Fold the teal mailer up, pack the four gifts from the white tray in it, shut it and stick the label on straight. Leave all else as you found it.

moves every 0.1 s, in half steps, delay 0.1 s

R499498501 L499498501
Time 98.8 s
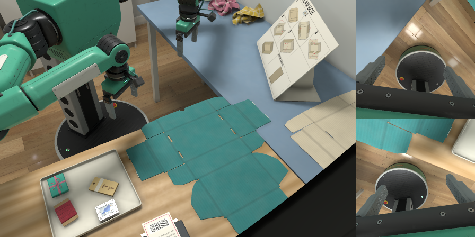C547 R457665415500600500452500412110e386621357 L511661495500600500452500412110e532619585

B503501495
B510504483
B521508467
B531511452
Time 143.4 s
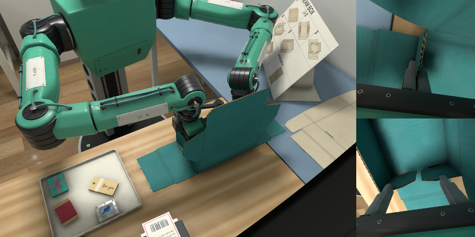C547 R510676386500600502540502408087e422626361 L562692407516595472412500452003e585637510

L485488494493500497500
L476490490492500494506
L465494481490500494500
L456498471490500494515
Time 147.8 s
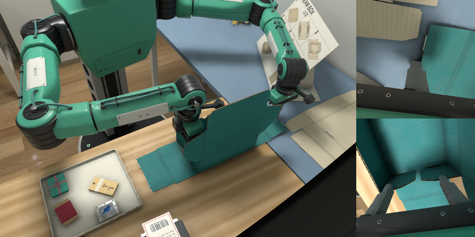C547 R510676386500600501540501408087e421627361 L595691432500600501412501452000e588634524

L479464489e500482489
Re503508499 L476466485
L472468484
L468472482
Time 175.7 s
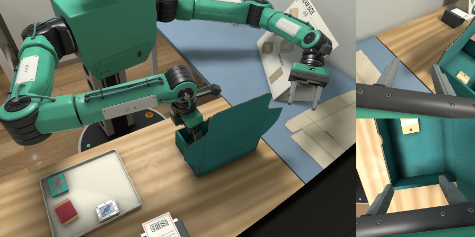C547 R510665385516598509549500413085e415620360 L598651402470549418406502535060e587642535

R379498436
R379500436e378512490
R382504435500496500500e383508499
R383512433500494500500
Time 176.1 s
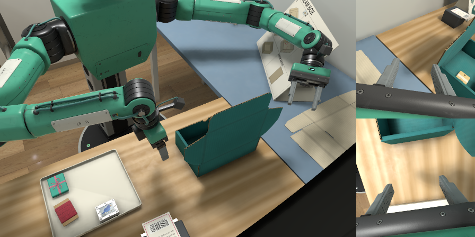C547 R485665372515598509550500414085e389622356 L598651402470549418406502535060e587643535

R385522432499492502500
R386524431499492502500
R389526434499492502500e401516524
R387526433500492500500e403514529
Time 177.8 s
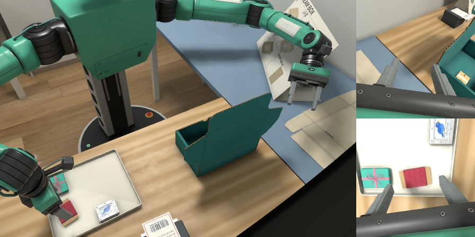C547 R424678334514598512563500423085e335630370 L597651402470549418406502535060e587643535

hold
hold
R492534499e497496501 Le499492497
R484566496
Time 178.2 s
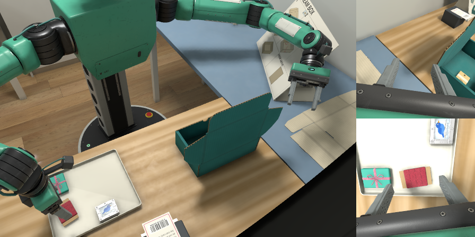C547 R424679335514598511563500423085e335630370 L597651402470549418406502535060e587643535

R484570496
R492552499
R499524502
hold
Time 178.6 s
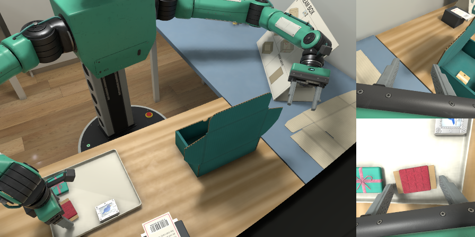C547 R422692334513598512563501423085e334631371 L597651402470549418406502535060e587641535

hold
R497498501500500500496
hold
R499498502500500500496
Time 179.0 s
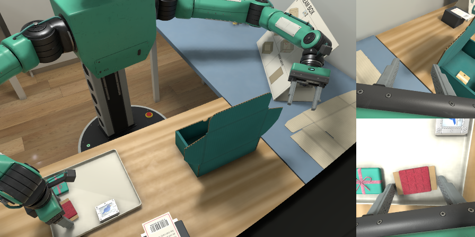C547 R422692334513598512563501423081e333632371 L597651402470549418406502535060e587641535

hold
R499498502498500499496 L499498502
hold
R499498502500500500496
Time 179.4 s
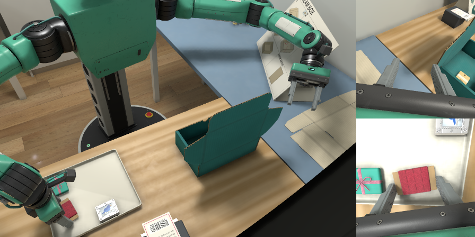C547 R422692334514598511563500423075e333632371 L598651402470549418406502535060e587641535

hold
hold
hold
R508456506
R522416514
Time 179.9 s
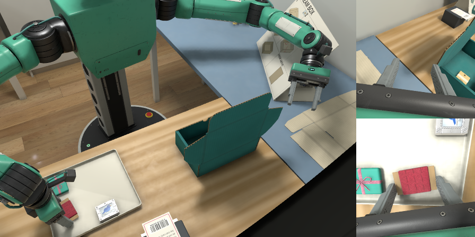C547 R422692334514598511563500423074e333632371 L598651402470549418406502535060e587641535

R554416536500504500500
R587442556500506500500e555482467 Le500502494
R607462566500508500500e573482461
R610466568500508500500
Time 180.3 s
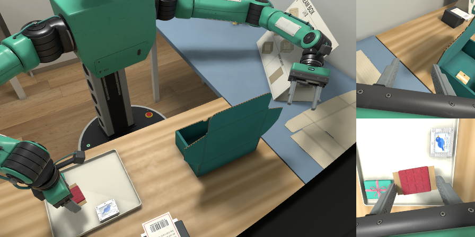C547 R433677340514598511561500421074e339629368 L597651402470549418406502535060e587641535

R610468570500508500500
R610468570501508498500
R610470570501508498500e599480470
R610470570501508498500
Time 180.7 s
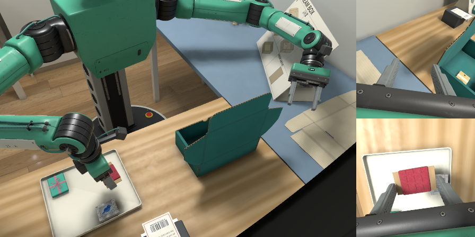C547 R456671355514599510556500417074e357626360 L598651402470549418406502535060e587641535

R610470570498508499500
R608474567498508499500
R609484565501506498500e618486493
R612492564501504498500e619488500
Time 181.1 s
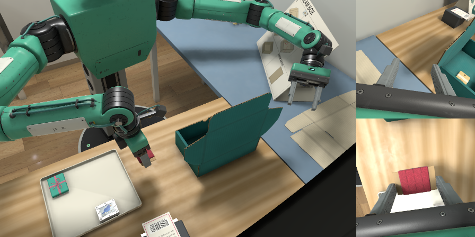C547 R480665369514599509551500414074e380622356 L598651402470549418406502535060e587642535

R614498565501504498500e622492508
R616502566e628496517
R613502562499502497500e624498524
R606508557499502497500e613498530
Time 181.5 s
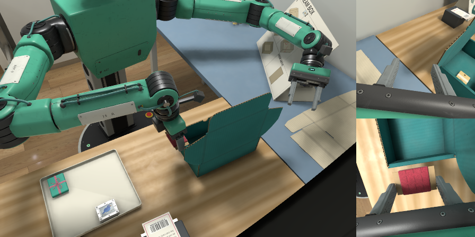C547 R504665382515598509549501413074e406619357 L598651402470549418406502535060e587641535

R585532544e592514528
R559562529501502498500
R530594512
R509614499
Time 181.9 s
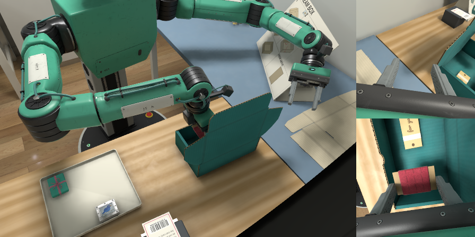C547 R523671392515598509548501412074e426622363 L598651402470549418406502535060e587641535

R498596495e500552500
R494564498498500499500e504528502
R496526500
hold
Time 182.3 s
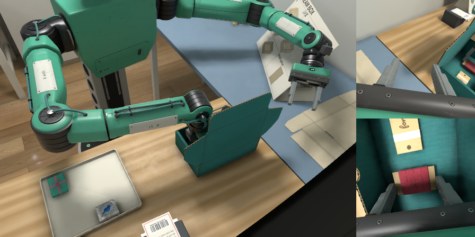C547 R525691392516598509547500412074e427631363 L598651402470549418406502535060e587641535

hold
hold
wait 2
R496498498
hold
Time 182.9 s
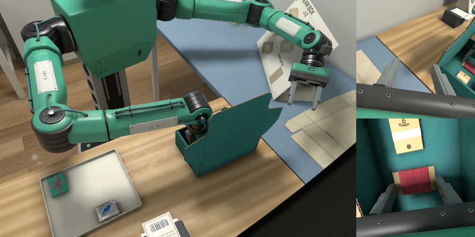C547 R524692392515598508547500412074e427632363 L598651402470549418406502535060e587642535

R496500498
hold
hold
hold
R497498501500500500516
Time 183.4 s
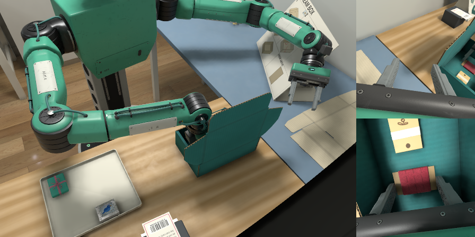C547 R524692392515598508547500412074e427632363 L598651402470549418406502535060e587642535

hold
hold
hold
R497470501
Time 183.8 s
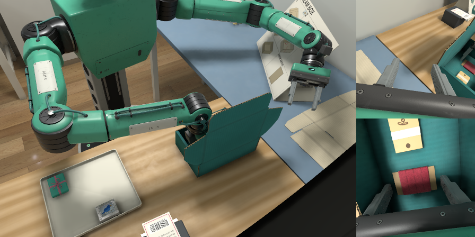C547 R524692392515598508547500412090e427632363 L598651402470549418406502535060e587642535

R497420503
R491388501
R482386497e490444498
R461412484500506500496e465454490
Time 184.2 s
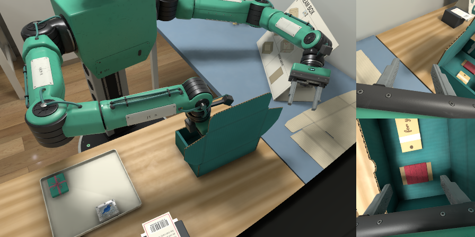C547 R523676392515598508547500412090e426626363 L598651402470549418406502535060e587642535

R435442468500514500500e439470481
R409470453500520500496e413490474
R395486445500522500500e398500475
R388492442502524501500e387502479
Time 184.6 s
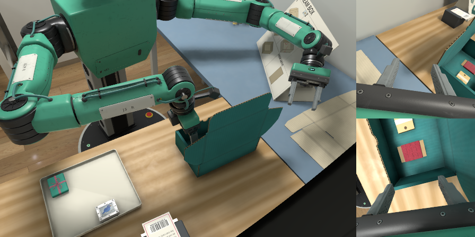C547 R509665384517598506538500407082e413619359 L598651402470549418407502535060e587641535

R389494443502524501500e384498486
R396498439500526500500
R409504433500532500500
R428512429499542502497
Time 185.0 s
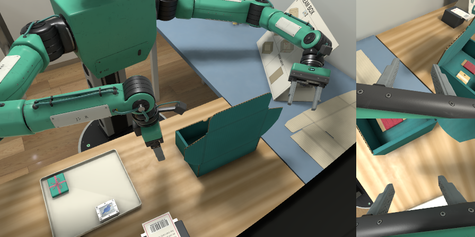C547 R487665372518598503520500402082e389619356 L598651402470549418406502535060e587642535

R445518420499554502500
R454520422500560500500
R457522428500562500500e464508504
R452524439500562500500e463500506
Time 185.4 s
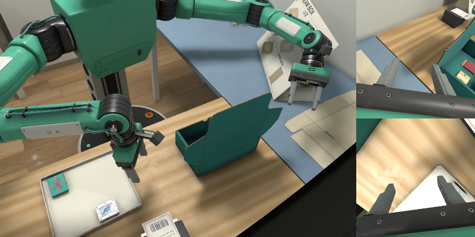C547 R476669356518598497480501402079e375621356 L598651402470549418406502535060e587642535

R444522446498562499500e460504507
R438522452497562501500
R433522457500562500500
R436524462500562500500
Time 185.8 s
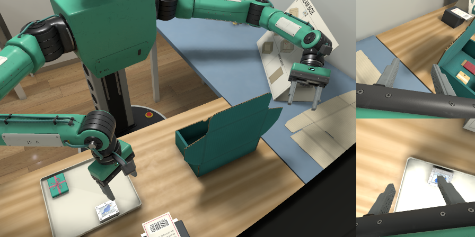C547 R464674344514598489439500421079e365622358 L598651402470549418406502535060e587641535

R435524464498562499500
R451516473497548501500
R473506487500524500500
hold
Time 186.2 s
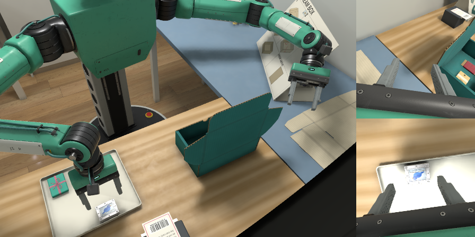C547 R453678338509598485414500450079e357625360 L597651402470549418406502535060e587641535

hold
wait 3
R501498503
hold
hold
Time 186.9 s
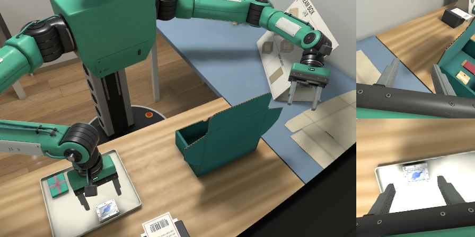C547 R453678338509598485413500450079e356625360 L598651402470549418406502535060e587641535

hold
R492534508500502500500e500506500
R488566512500504500500e500516500
R490568509
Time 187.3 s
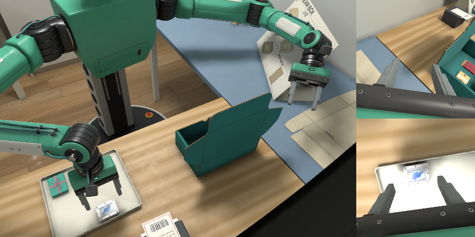C547 R452681338509598485413500451079e356625360 L598651402470549418406502535060e587641535

R494548504
R497526503
hold
hold
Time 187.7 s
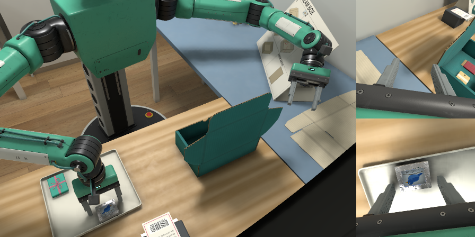C547 R451692339509598485412500452079e355629361 L598651402470549418406502535060e587641535

R499498502500500500496
hold
R500498500500500500496
hold
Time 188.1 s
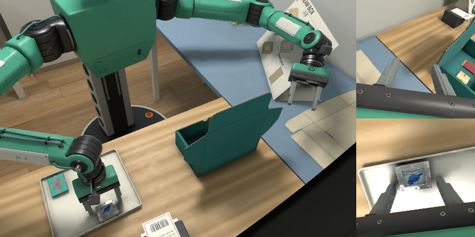C547 R451692339509598485412500452071e355629361 L598651402470549418406502535060e587641535

R497498501500500500496
hold
R499498502500500500496
hold
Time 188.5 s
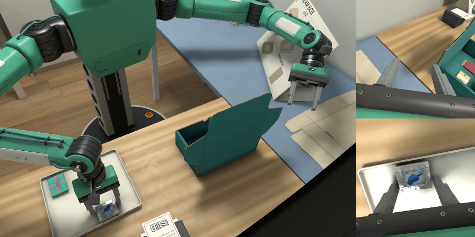C547 R451692339509598485412500452063e355629361 L598651402470549418406502535060e587641535

R499500502500500500496
hold
R497498501498500499496
hold
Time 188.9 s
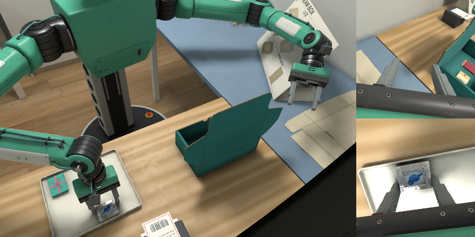C547 R451692339509599485412500452057e356629361 L598651402470549418406502535060e587641535

R499498502500500500496
hold
hold
hold
R504454506
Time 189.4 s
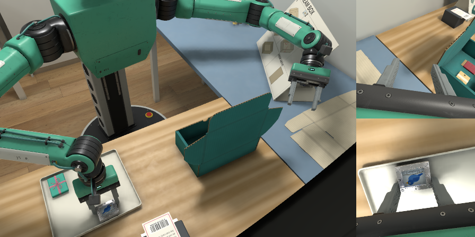C547 R451692339509598485412500452057e355629361 L598651402470549418406502535060e587641535

R515414517
R542406544e540466488
R568430572e566466482
R583444587e587472480
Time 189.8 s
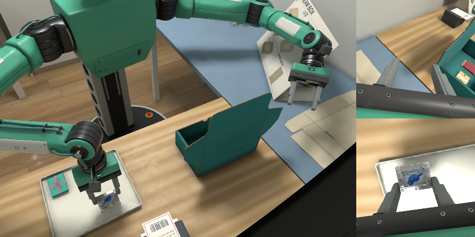C547 R455679343509598485412500452057e358625360 L597651402470549418406502535060e587641535

R585452588500502500500e594476483
R585454588e600472488
R585460586e603472493
R590468581e611476499
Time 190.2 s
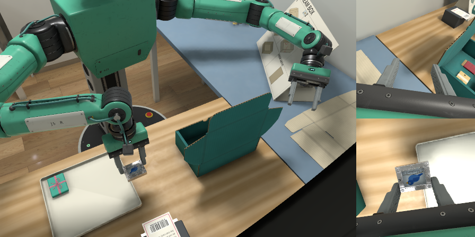C547 R473669361508598484412500453057e377618356 L598651402470549418406502535060e587641535

R599480579e620482505
R606490573
R607498566
R607500566
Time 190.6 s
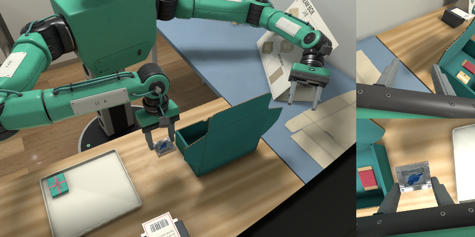C547 R494664377508599485412499453057e402614357 L598651402470549418406502535060e587641535

R607500566e622498536
R608500567e620492546
R611500566
R609500565
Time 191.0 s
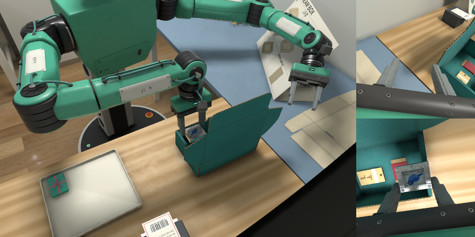C547 R517665391507599485412499453057e428613365 L598651402470549418406502535060e587641535

R604504563
R585526551
R563554535e562530543
R533586514e533546520
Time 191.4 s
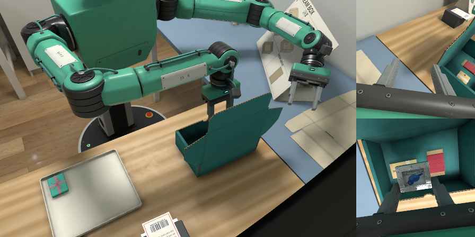C547 R539667404507599485412499453057e449615378 L598651402470549418406502535060e587641535

R513604499e517560507
R500594496e506556500
R496562498e504534502
R498526499
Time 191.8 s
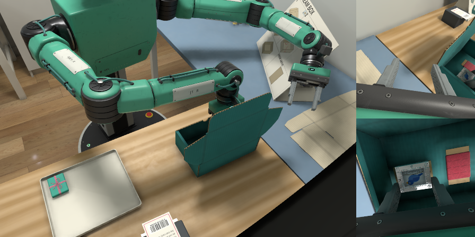C547 R544687406508599485412500453057e454625381 L598651402470549418406502535060e587641535

R496508500
hold
hold
hold
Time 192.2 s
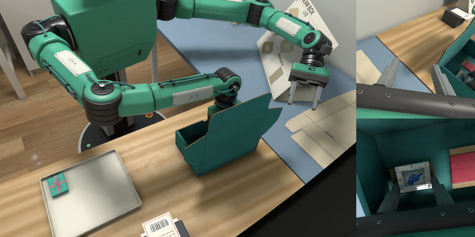C547 R544690406508598485412500453057e454626380 L598651402470549418406502535060e587641535

hold
hold
R496496498
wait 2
R497498501
hold
R497498501500500500516
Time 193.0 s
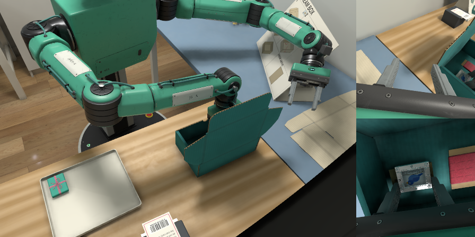C547 R544690406508599485412500453057e454626380 L598651402470549418406502535060e587641535

hold
hold
hold
R497472501
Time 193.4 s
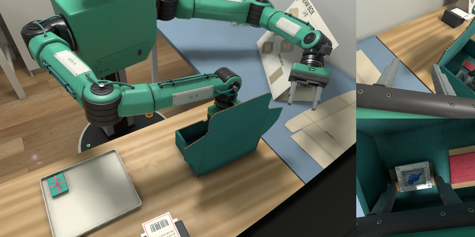C547 R544690406508599485412500453073e454626380 L598651402470549418406502535060e587641535

R497424503
R489394500
R476394494e482442492
R455422479500500500496e461458475
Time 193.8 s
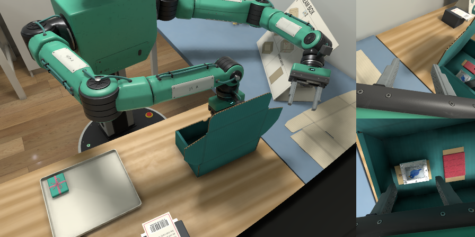C547 R543677406508598485412500452073e453620380 L598651402470549418406502535060e587641535

R432450461e438478457
R409474447e418488446
R397488440500500500496e405498443
R393494440e397502446
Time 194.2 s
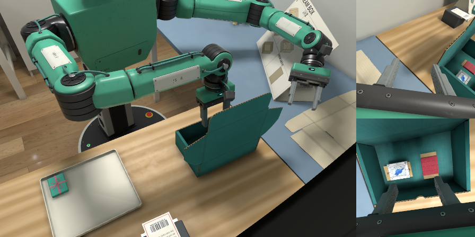C547 R530666399509598485412500452069e440613372 L598651402470549418406502535060e587641535

R391496439500500500496e393506451
R390498437e391506459
R390498437e388506466
R390498437e385504474
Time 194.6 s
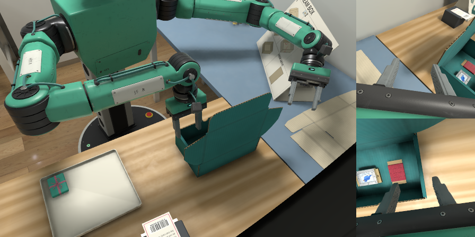C547 R508665386509598484412501452061e417613361 L598651402470549418406502535060e587641535

R391498439
R390500443
R386506450501498503500
R383512459
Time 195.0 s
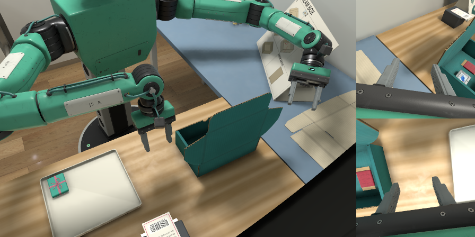C547 R486665373509598484412501452061e392615356 L598651402470549418406502535060e587641535

R381518468e379518510
R379522473500498500500e377518520
R381522474e377518529
R378522475499498502500e376522537
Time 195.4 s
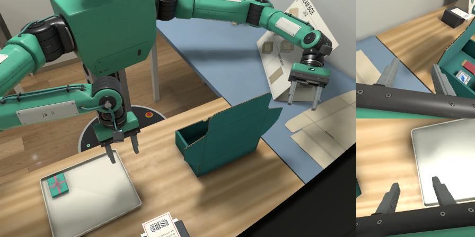C547 R461668366509598485413501451061e366619358 L598651402470549418407502535060e587641535

R380522476499498502500e381524546
R382524477e386520554
R380522476502498501500
R378522475
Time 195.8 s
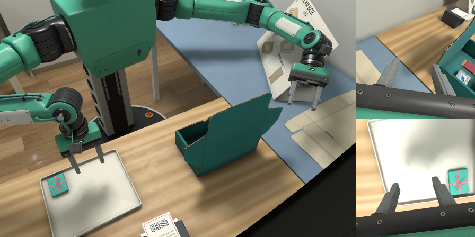C547 R436673361509598485414500449061e339623368 L598651402470549418406502535060e587642535

R378522475499498502500
R406518480499498502500
R454508491
hold
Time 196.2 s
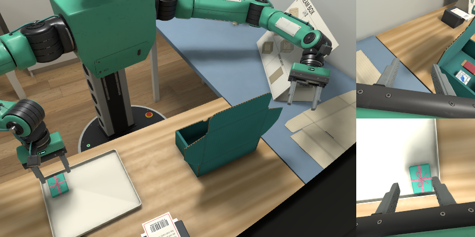C547 R413678355510598485415500448061e318628384 L597651402470549418406502535060e587642535

hold
hold
hold
hold
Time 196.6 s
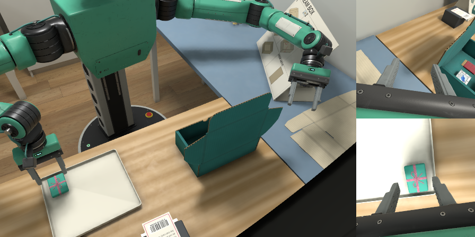C547 R412678355509598485415500448061e317628385 L598651402470549418406502535060e587642535

R500498504
hold
hold
hold
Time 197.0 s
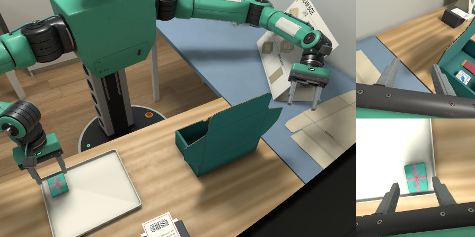C547 R412678355509598485415500448061e317628385 L598651402470549418406502535060e587642535

R495532511500502500500
R494566519
R493570517500502500500
R497550507
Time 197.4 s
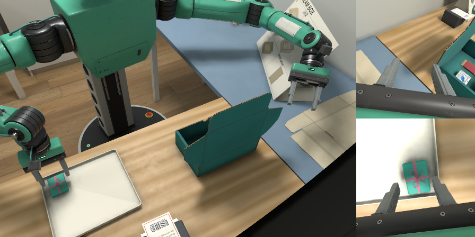C547 R411687358509599485414500449061e316629385 L598651402470549418406502535060e587642535

R499524502
hold
hold
R499498502498500499496
